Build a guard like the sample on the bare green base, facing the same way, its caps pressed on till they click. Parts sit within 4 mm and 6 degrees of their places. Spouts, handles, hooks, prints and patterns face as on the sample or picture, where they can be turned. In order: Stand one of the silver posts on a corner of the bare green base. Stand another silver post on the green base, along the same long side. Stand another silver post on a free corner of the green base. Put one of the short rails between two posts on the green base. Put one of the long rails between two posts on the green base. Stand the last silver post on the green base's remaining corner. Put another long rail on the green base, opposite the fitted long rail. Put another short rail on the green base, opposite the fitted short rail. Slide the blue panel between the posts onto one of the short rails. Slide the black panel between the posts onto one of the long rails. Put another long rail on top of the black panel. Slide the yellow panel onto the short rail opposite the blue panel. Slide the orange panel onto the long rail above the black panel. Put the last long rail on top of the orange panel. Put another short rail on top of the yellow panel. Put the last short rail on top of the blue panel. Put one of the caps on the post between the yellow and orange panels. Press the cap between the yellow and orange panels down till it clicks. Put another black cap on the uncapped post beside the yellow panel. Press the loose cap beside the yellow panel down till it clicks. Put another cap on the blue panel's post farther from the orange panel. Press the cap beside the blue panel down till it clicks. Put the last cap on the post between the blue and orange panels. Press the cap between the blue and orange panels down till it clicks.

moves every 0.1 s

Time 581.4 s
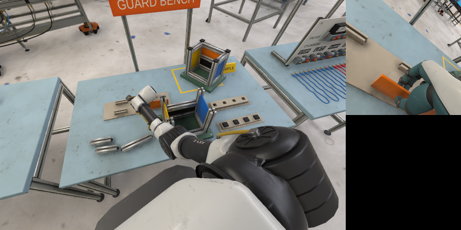C555 R461671393500600500480500598010t515533624i524558626m506559625r490541567l478539560e502611299 E465555

Rt500504500i500494500m500495500
Rt500504500i500494500m500495500
Rt500504500i500494499m500495500
Rt500501500i499497499m500497500
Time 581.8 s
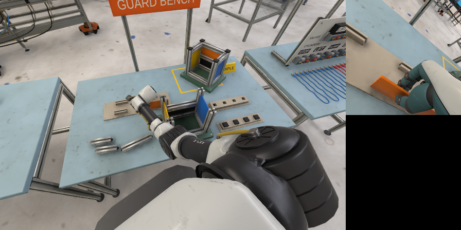C555 R461671393500600500480500598003t515535625i525553626m506554626r490541567l478539560e502611299 E465555

Rt501508497i498496498m500498498r500500499l500500499
Rt502515494i498493497m500496496r500500497l501500497
Rt502520492i498491496m499493495
Rt502518493m499492496r500500497l501501497
